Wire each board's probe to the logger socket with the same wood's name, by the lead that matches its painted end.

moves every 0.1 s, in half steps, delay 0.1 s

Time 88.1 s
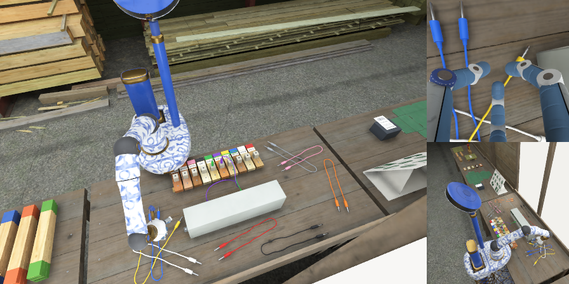C550 R437756339515586548592506461023t500480647i517510647m483510647e413658375

R548520494498520499500
R522526496
R506520500
hold
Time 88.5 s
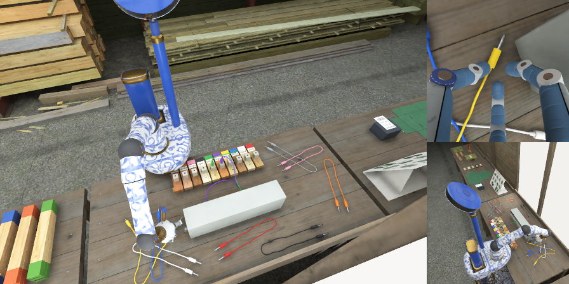C550 R446760338520587546586506450023t500480647i517510647m483510647e417660374

hold
hold
Rt500490499i494497500m506496500
hold
Rt500489500i494496500m506496500
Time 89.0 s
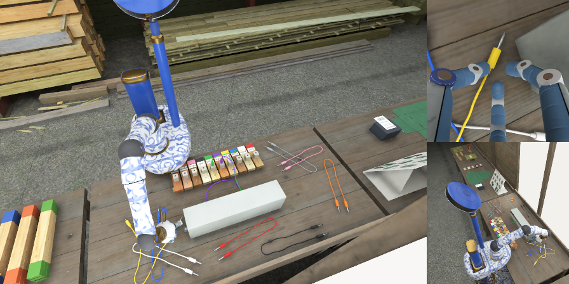C550 R446761338521587545586506450023t500478647i516509647m484510647e417660374

Rt500488501
Rt500490501
hold
hold
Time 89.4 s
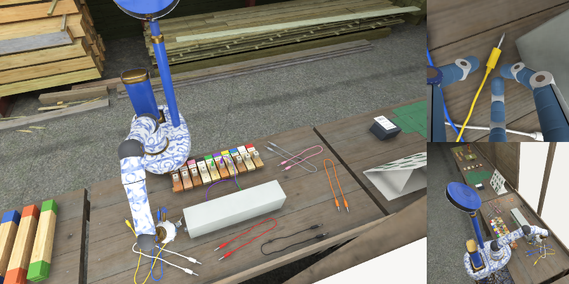C550 R446761338521587545587506450025t500463647i510506647m489506647e417660374

hold
hold
R506518508500496500500t500506500i495497500m505497500
R512534514498494499500
R512538514498494499500t500506500i495497500m505497500
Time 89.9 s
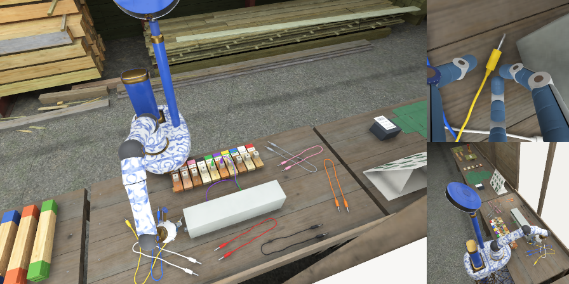C550 R447764339520587546587505452021t500463647i508505647m492505647e417661374

R507532511t500506499i496498499m504498499
R503522505t500506500
R501514502t500505500i497499499
R499510502t500505500
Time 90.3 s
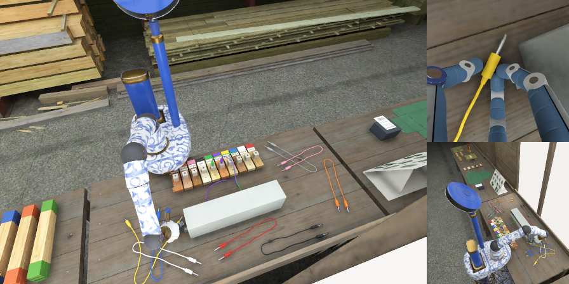C550 R449769341519587545588505453011t500472647i509502648m497501645e418664373

R499508502t500505500
Rt500505500
Rt500506500
Rt500506500
Rt500502499
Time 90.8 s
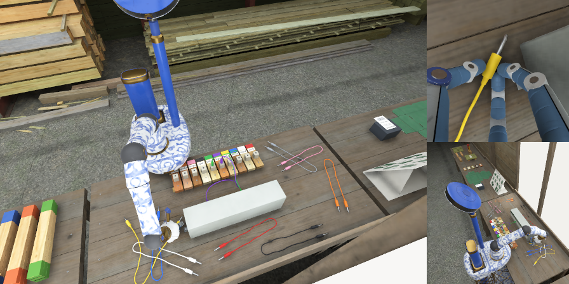C550 R448769341519587546588506454010t500474647i509503649m497502646e419664373

Rt500509496i485494492m508495495
Rt500516493i477489484m516490488
Rt500521490i471486478m522488482
Rt500520491
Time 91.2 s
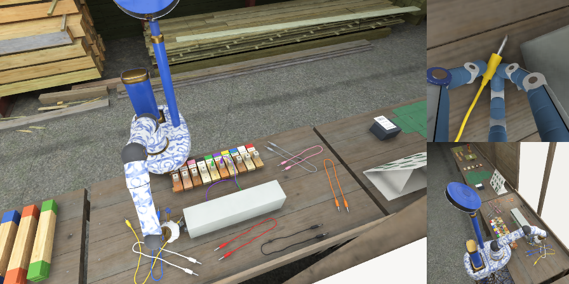C550 R448770341518587546588506454007t500476646i508501648m498501645e419664373

R500502500
R491480495
R481452488
R466424475499506496500t500513495i479491486m515492490
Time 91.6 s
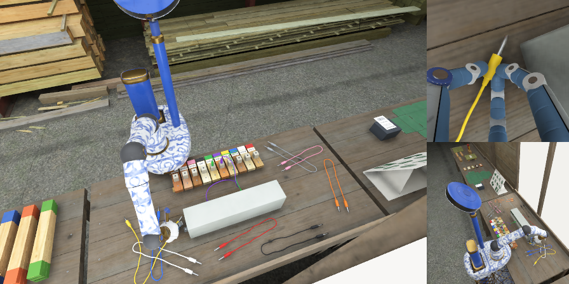C550 R447767340519587546588505453006t500477646i507501648m498501645e418663373

R453410461498514493500
R445412446498518491500i478490485m516491489
R445420433498522491500t500516493i476489483m519490486
R445426425499524489500t500518492i474488481m521489484
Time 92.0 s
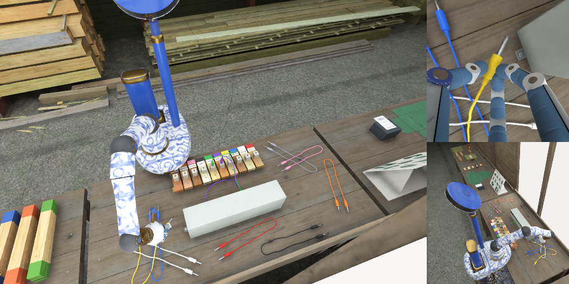C550 R437748330528586542583500444006t500477646i507501648m497501645e410657376

R445428425499526489500t500519491i473487479m522488482
R447424427500530487500
R453414436498532485500
R459404448496534484500m521488483
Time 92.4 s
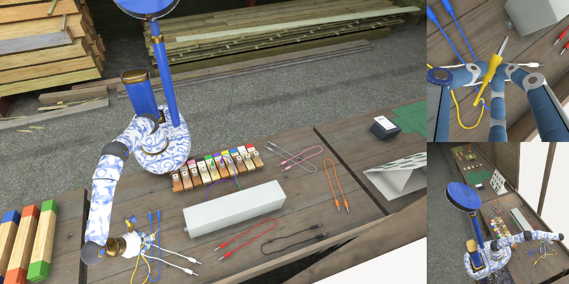C550 R426731314543584533569493428006t500478646i507501648m498501645e401662373

R466396460496536484500
R473390473497538482500
R479390481497542482500
R483398488496548480500
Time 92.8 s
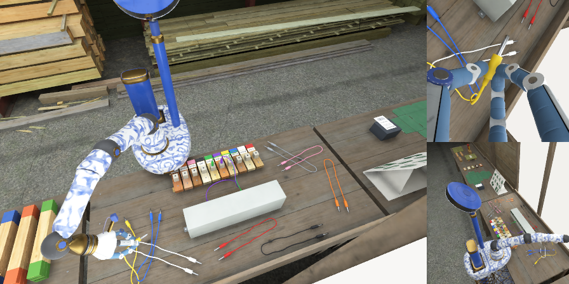C550 R420708306560578517546484413006t500478646i507501648m498501645e393661375

R485416493496550478500
R490440497497552476500
R496458501495554475500t500515493i475489482m519489486
R498458506494554477500t500517492i474488480m520488484
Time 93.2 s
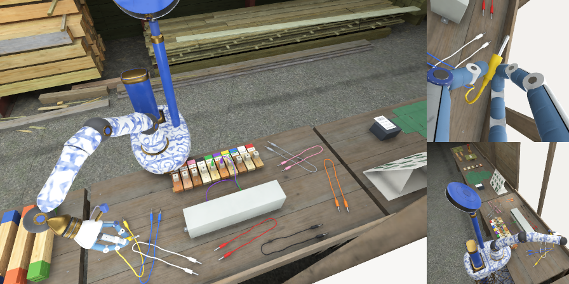C550 R418691303574567489506477403006t500478646i507501648m498501645e387644388

R498448508496552478500t500518491i473487479m521488482e517430581
R500430506496552478500
R501412504496552480500m521488483
R500398506494552479500t500515493i475489482m518490486
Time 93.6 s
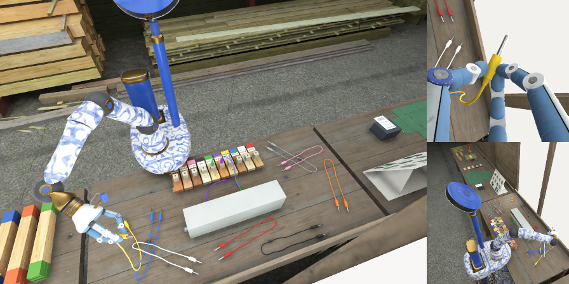C550 R417677304573553457464477410005t500478646i507501648m498501645e390629405

R500392506494552477500t500517492i474488480m520488484
R503388505496552478500t500518492i473487479m521488483
R503386505496552480500t500515493i475489482m519489486
R503390505496552480500t500513494i478490485m517491488
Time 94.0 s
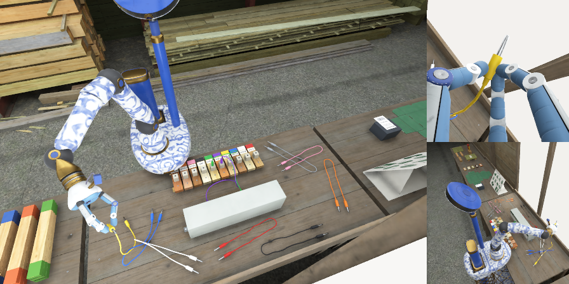C550 R417653304558540429428483432005t500478646i507501648m497501645e399619425

R503396505496550478500t500515493i476489482m518490486
R503404503496546480500t500517492i474488480m521488484
R504408501494538484500t500518492i473487479m522488483
R502398499497522491500
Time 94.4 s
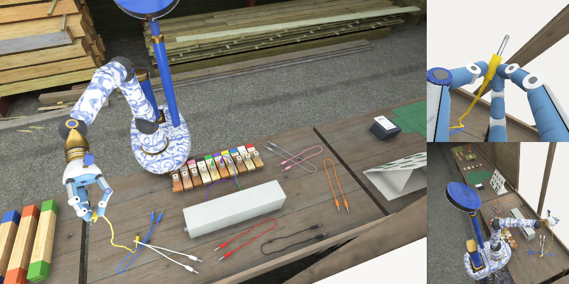C550 R417631305534531411407495463006t500478646i507501648m497501645e406615440

R501390498499508498500
R498402499
R498420499
R500440500
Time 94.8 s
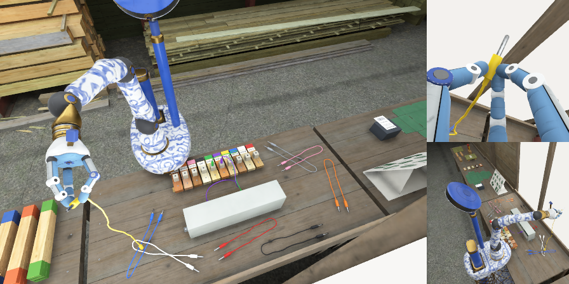C550 R417609305529530409405497469005t500478646i507501648m497501645e406615439

R501460498
R500478500
hold
hold
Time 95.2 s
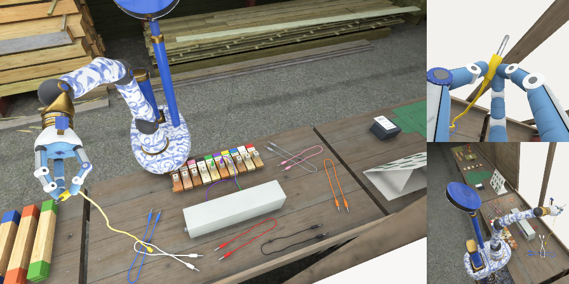C550 R417601305529530409405497469005t500478646i507501648m497501645e405616436

hold
hold
hold
hold
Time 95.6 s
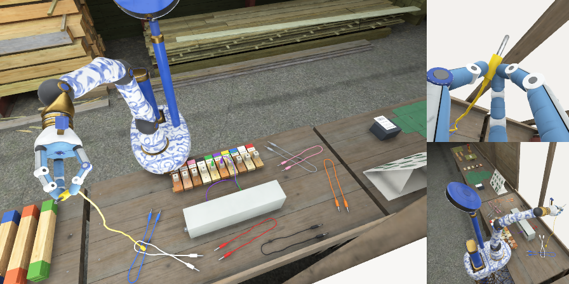C550 R417601305529529409405497469005t500478646i507501648m497501645e405616436

hold
hold
hold
hold
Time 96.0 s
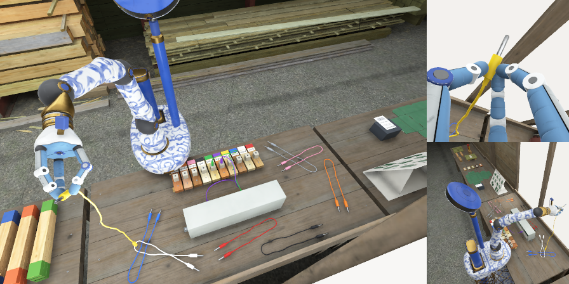C550 R417601305529529409405497469005t500478646i507501648m497501645e405616436

hold
hold
hold
hold
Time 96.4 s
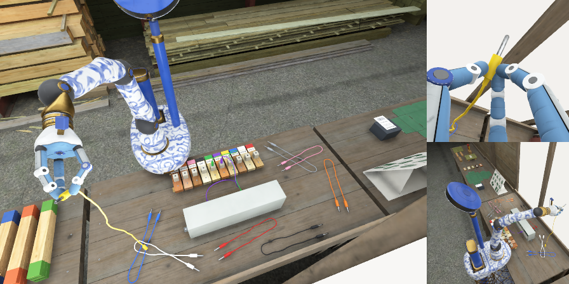C550 R417601305529529409405497469005t500478646i507501648m497501645e405616436

hold
hold
hold
hold
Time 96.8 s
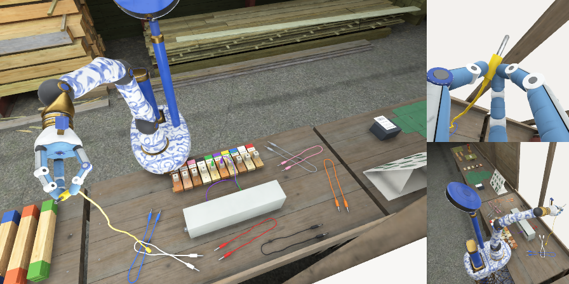C550 R417601305529529409405497469005t500478646i507501648m497501645e405616436

hold
hold
hold
hold
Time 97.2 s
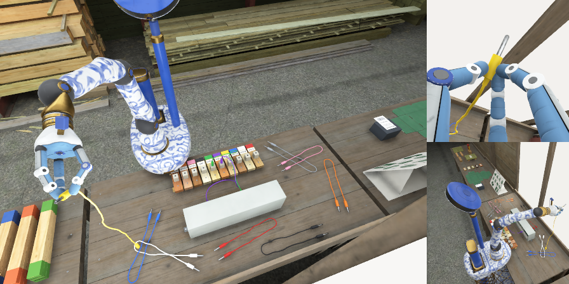C550 R417601305529529409405497469005t500478646i507501648m497501645e405616436

hold
hold
hold
hold
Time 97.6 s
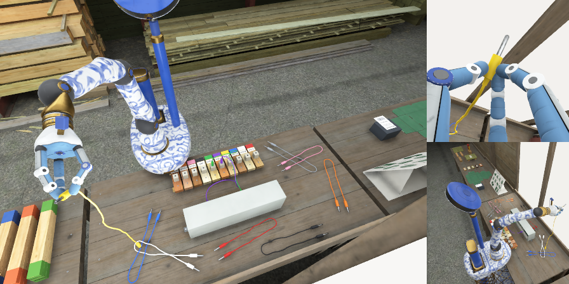C550 R417601305529529409405497469005t500478646i507501648m497501645e405616436

hold
hold
hold
hold
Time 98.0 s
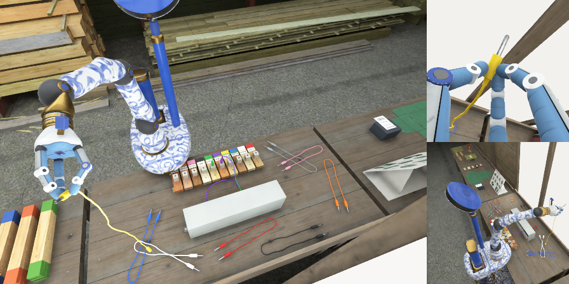C550 R417601305529529409405497469005t500478646i507501648m497501645e405616436

hold
hold
hold
hold
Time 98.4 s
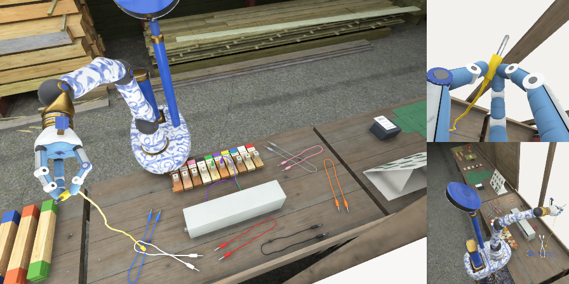C550 R417601305529529409405497469005t500478646i507501648m497501645e405616436

hold
hold
hold
hold
